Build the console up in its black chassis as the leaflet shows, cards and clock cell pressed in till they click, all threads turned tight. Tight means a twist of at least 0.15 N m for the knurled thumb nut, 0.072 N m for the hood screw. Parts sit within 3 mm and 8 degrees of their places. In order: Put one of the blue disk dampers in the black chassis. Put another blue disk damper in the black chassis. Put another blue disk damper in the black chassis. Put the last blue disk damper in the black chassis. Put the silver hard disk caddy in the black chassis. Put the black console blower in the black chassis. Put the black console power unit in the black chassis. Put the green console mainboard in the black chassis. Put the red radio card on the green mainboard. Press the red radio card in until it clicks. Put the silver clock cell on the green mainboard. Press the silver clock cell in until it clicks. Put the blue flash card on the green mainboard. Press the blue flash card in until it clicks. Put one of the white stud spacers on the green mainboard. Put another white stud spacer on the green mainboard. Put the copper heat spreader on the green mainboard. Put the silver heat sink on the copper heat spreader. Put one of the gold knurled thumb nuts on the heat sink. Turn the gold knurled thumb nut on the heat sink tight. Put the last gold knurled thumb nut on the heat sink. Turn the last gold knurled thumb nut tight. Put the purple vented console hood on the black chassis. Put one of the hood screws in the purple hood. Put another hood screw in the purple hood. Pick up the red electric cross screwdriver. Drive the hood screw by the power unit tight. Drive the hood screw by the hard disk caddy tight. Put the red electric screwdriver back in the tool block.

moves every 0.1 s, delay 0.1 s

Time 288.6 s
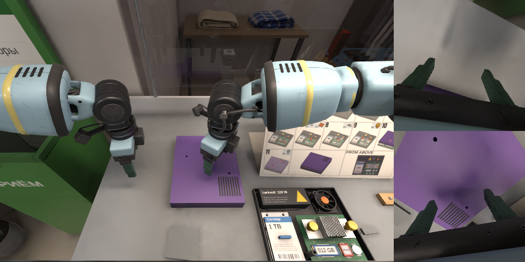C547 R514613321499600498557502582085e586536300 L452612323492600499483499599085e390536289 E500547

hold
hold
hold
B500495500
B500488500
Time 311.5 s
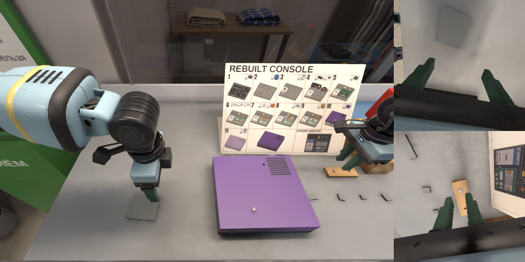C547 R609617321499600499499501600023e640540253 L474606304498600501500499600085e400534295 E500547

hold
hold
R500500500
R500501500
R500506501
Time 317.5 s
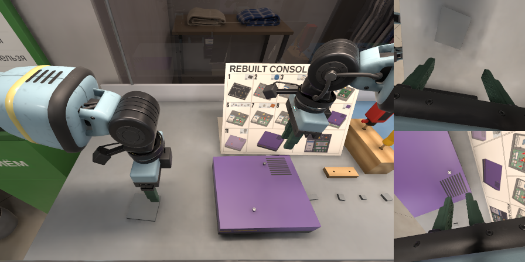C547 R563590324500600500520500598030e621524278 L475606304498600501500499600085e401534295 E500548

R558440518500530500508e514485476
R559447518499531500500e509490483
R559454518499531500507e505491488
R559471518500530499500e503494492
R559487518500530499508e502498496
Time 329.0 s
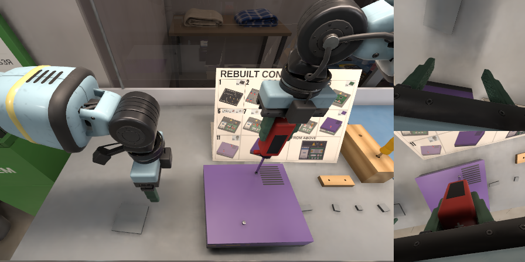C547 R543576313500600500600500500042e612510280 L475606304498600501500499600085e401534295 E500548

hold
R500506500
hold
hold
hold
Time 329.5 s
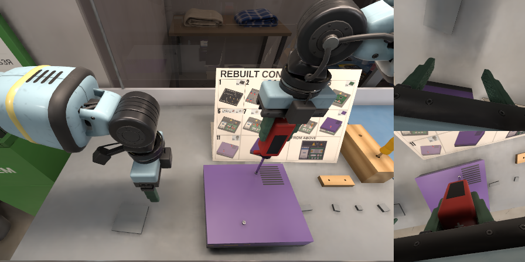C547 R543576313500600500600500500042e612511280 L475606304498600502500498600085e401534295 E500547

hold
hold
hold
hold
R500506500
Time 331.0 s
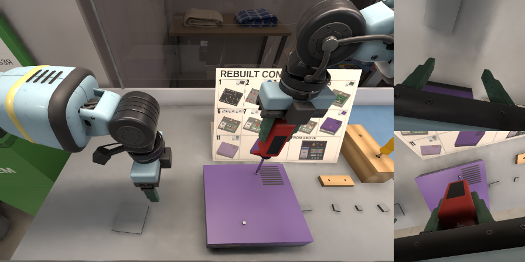C547 R543577313501600500600499501042e612511280 L475606304498600502500498600085e400534295 E500547

hold
hold
hold
hold
hold
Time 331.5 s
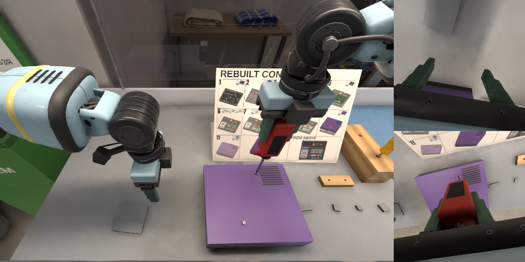C547 R543577313501600500600499502042e612511280 L475606304498600502500499600085e400534295 E500547

R500505500500502500500
R501503500500500500500
R501500500500498501500
R501499500500497500500
R500498500500496500500
R500497500
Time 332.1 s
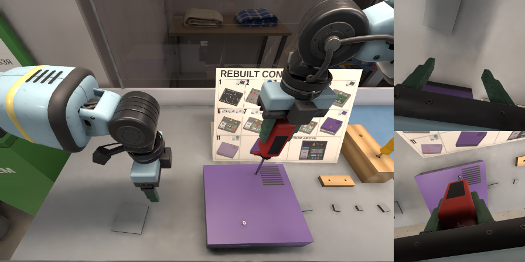C547 R543576312500600500600500505042e612511279 L475605303498600501500499600085e400534295 E500548

R500496500
R500494500
R500493500
hold
hold
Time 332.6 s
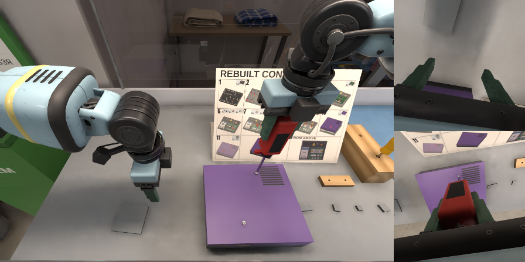C547 R543575313500600500600500507042e612510279 L475605304498600502500498600085e400534295 E500547

hold
R499492499
R498485497
R494484488e498489495
R489488476500501500500e497487494
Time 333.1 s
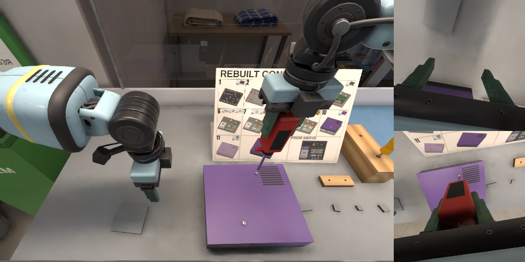C547 R542571312500600500600500507042e612509278 L474606304498600501500499600085e400534295 E500548

R483493462500503500500e495487495
R479498453499503500500e491486497
R478499450499503500500
R478499451500503500500
R483500461500502500500
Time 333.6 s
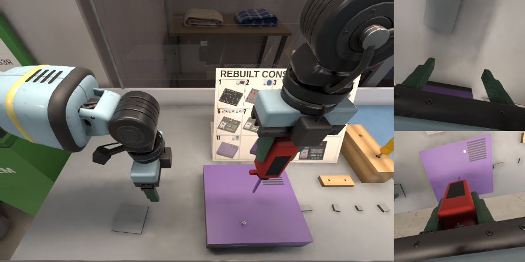C547 R534568292500600500600500503042e608502276 L475605304498600502500498600085e400534295 E500547

R488501473499501500500
R493505486499501500500
R497509495
R500507499
hold
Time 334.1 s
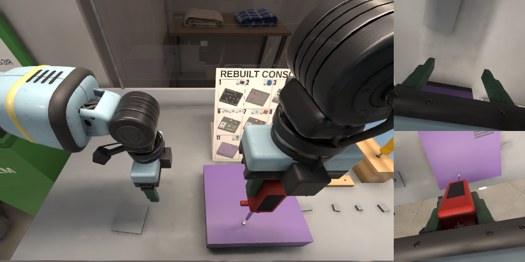C547 R528571279501600500600499501042e603498277 L475606304498600501500499600085e400534295 E500547

hold
hold
R500503500
R500507501
R500507501
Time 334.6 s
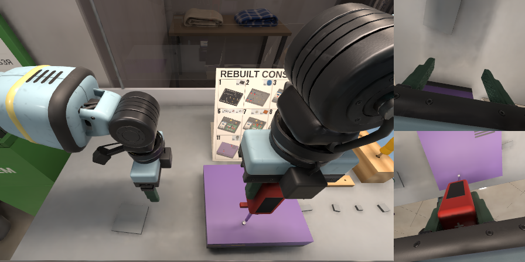C547 R528572279501600500600499501042e603499278 L475606304498600501500499600085e400534295 E500547

R500505500e498499500
R500505499
R499505500
R500504500
R500505500500500500500
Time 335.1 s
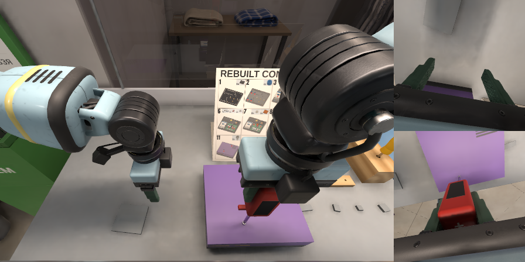C547 R528575279500600500600500501042e602499279 L475605303498600502500498600085e400534295 E500548

hold
hold
R501505500
hold
hold
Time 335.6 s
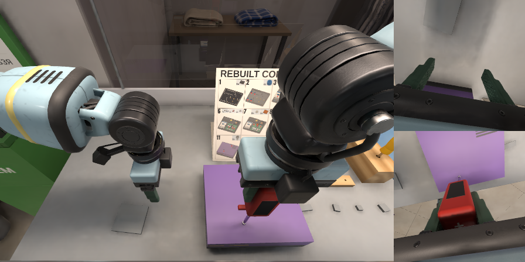C547 R528575279500600500600500501042e602499279 L475606303498600501500499600085e401534295 E500548

hold
hold
hold
R500505500
hold
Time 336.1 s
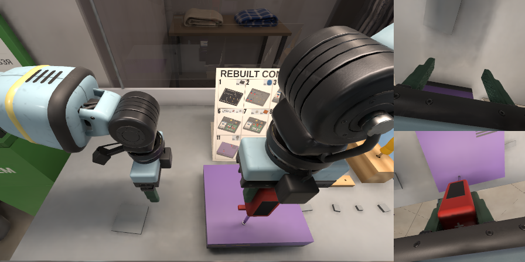C547 R528575279500600500600500501042e602499279 L475605303498600501500499600085e400534295 E500547

hold
R501505500
hold
hold
hold
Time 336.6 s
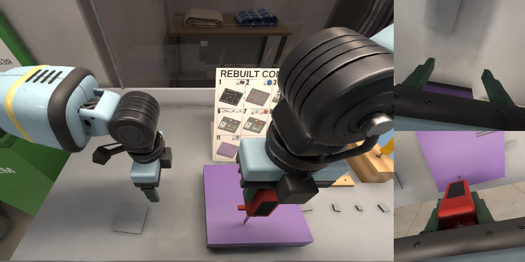C547 R528576279500600500600500501042e602499279 L475605303498600501500499600085e400534295 E500547

hold
R500505500
hold
hold
R501505500
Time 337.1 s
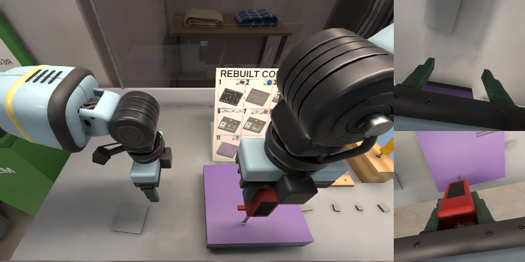C547 R528576279501600500600499501042e602499279 L475605303498600501500499600085e400534295 E500547

hold
hold
hold
hold
R500505500
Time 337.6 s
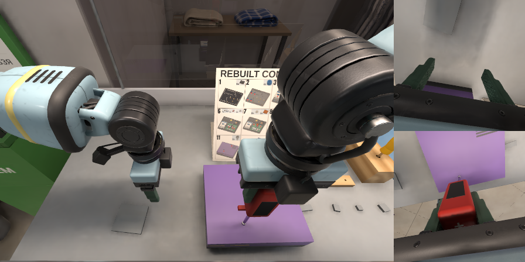C547 R528576279500600500600500501042e602499279 L475605303498600501500499600085e400534295 E500547

hold
hold
R501505500
hold
hold
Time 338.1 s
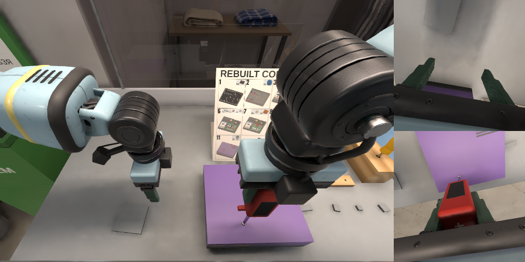C547 R528576279500600500600500501042e602500279 L475605303498600502500498600085e400534295 E500548

hold
hold
hold
hold
hold
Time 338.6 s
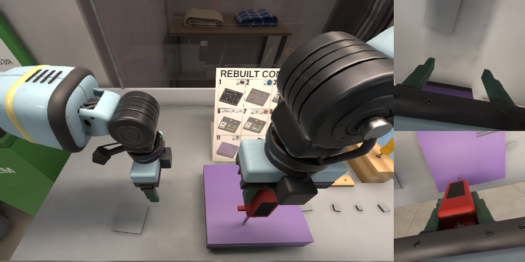C547 R528576279500600500600500502042e602500279 L475605303498600501500499600085e400534295 E500547

hold
hold
R500505500
hold
hold
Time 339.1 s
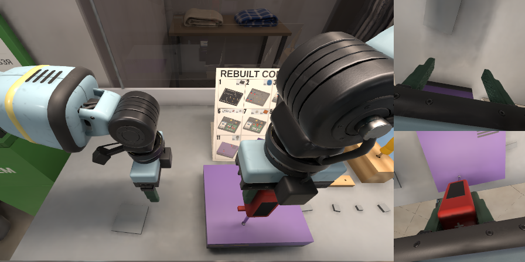C547 R528576279500600500600500503042e602500279 L475605304498600502500498600085e400534295 E500547

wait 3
R501502500500500500500
R501500500500498500500
R501499500500497500500
R501498500500496500500
R500497500
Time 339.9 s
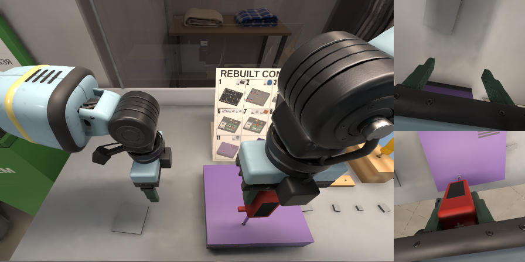C547 R528576279500600500600500506042e602500279 L475605303498600501500499600085e400534295 E500548

R500495500
R500494500
R500493500
hold
hold
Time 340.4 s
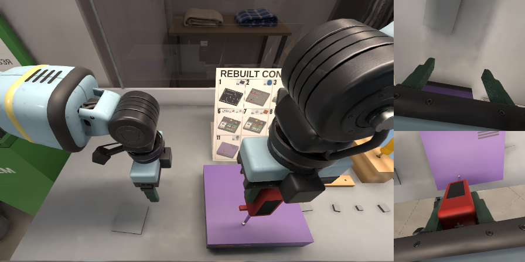C547 R528574279500600500600500508042e603500278 L475605303498600502500498600085e400534295 E500547

hold
R500491501
R503482502
R514478508
R525481515e526504483
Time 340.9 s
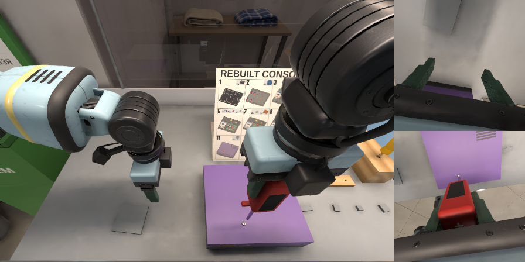C547 R529569280500600500600500508042e604499277 L475605303498600501500499600085e401534295 E500548

R538488523500501500500e534513480
R546496528e538521479
R550500531500501500500e536525479
R550499531e531523479
R550500531500501499500e526522481
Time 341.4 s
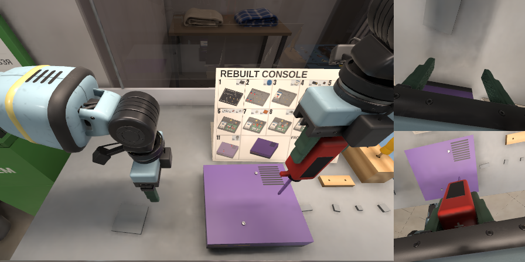C547 R552565294500600500600500506042e622507266 L474605304498600502500498600085e400534295 E500548

R550500531e521520483
R550499531501501499500e517517484
R551499531501501500500e514515486
R551500531e510513490
R551500531500501499500e507511494
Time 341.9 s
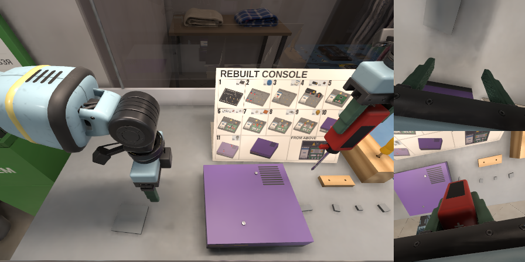C547 R579565311500600500600500505042e633518257 L474606304498600502500498600085e400534295 E500548

R550500531e504509498
R549498532501501499500e501503500
R550499531
R550499531501501499500
R550499531500501500500
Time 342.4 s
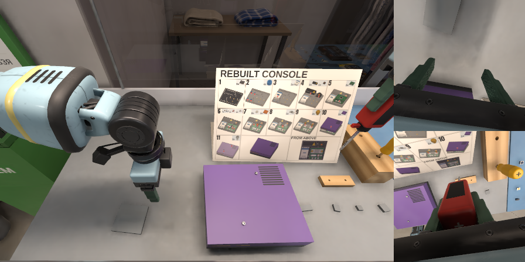C547 R603565325500600500600500503042e635522256 L475605303498600501500499600085e400534295 E500548

R550499532
R549499533501501499500
R547499531
R538499525501501499500
R527500518
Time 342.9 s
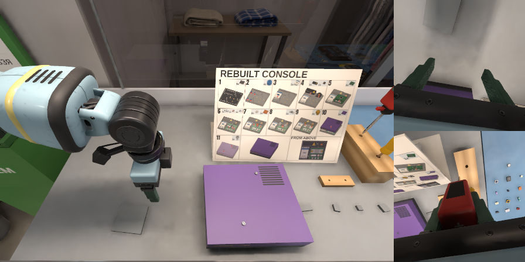C547 R630565342499600499600501501042e630523266 L474605303498600502500498600085e400534295 E500547

R514504511
R505508505e497501504
R500506502e500500500
Re500499500
R499500500
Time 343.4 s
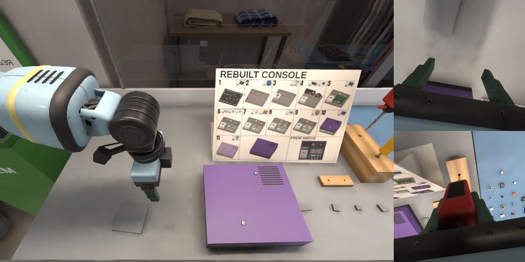C547 R638569347500600500600500501042e626524271 L474606304498600502500499600085e400534295 E500547

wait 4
R499498500
hold
hold
hold
R500506500
R500513501
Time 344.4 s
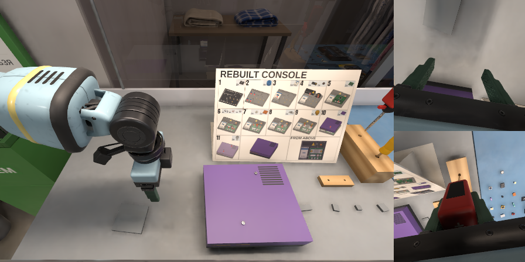C547 R637569347500600500600500501042e626524271 L474606304498600501500499600085e400534295 E500547

R500519500
R500520500
R500520500
R500520500
R500521500
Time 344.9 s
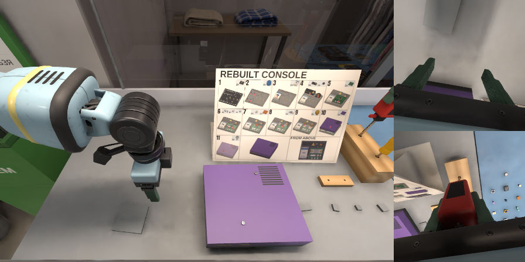C547 R637579348500600500600500501042e627528271 L474606304498600501500499600085e400534295 E500547

R500521499
R500518499
R500515500
R499508500
hold
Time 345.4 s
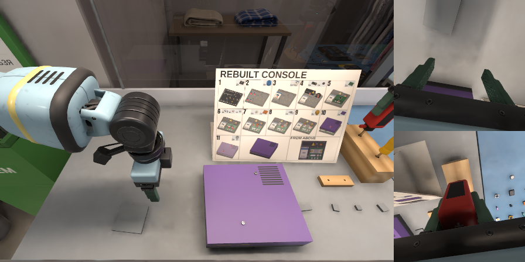C547 R638590347500600500600500501042e629532271 L474606304498600501500499600085e400534295 E500548

hold
hold
R500500500500500500518
hold
hold
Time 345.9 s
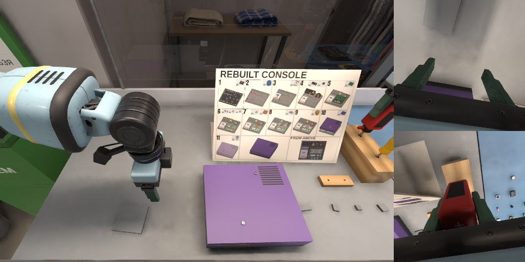C547 R637590348500600500600500501052e629533271 L474606304498600501500499600085e400534295 E500548

hold
R500499500
R500492500
R500482500
R500467500e496483500
R499457499e494479503
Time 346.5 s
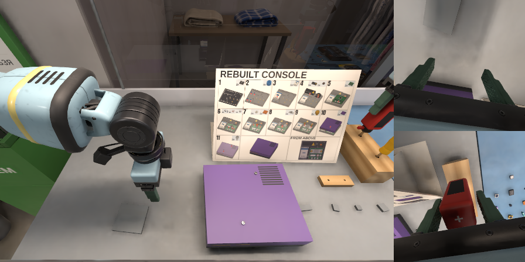C547 R637587348500600500600500501060e629531271 L474606304498600501500499600085e400534295 E500548

R497459497
R493470493
R482485484
R471495475
R463499467
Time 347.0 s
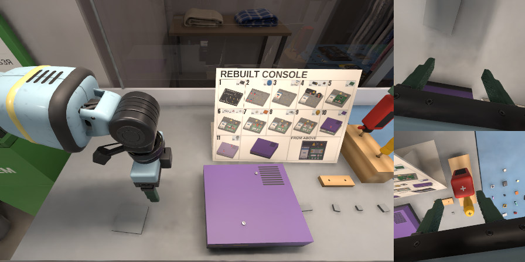C547 R633569344500600500600500501060e629523267 L475606304498600501500499600085e400534295 E500547

R458500464
R457500464
R460500466
R470500474
R481501483
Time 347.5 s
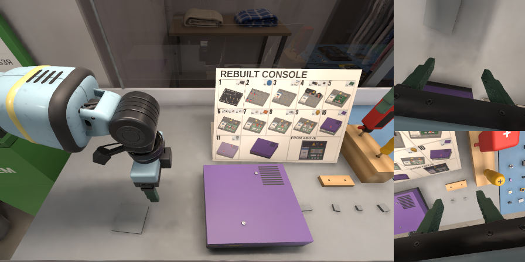C547 R613568326501600501600499501060e638525253 L475606304498600501500499600085e400534295 E500547

R490501492
hold
hold
hold
hold
